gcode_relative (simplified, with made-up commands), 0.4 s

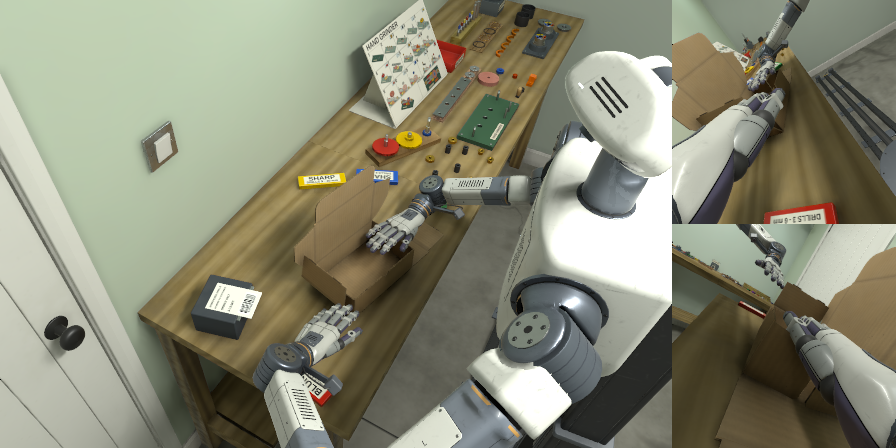R 395 -266 6, 9 61 -79, 35 72 60, 29, tips 56 104 73, 27 144 96, 4 153 102, -17 145 98, -41 125 81. L 409 115 89, -16 -26 -95, 5 96 -27, 29, tips 55 -104 74, 27 -143 97, 5 -153 102, -18 -145 97, -39 -121 88. Base. Camera 190 669 1136, 26 -63 -73, -92 -39 2

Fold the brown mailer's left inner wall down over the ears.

T1 G91 G1 X0.0 Y0.0 Z0.0 A0.0 B0.0 C0.0 S31.6
T1 M100 (little) 0.8 -1.7 1.4
T2 G91 G1 X93.1 Y-42.0 Z3.6 A-8.7 B-19.4 C-7.8 S29.8
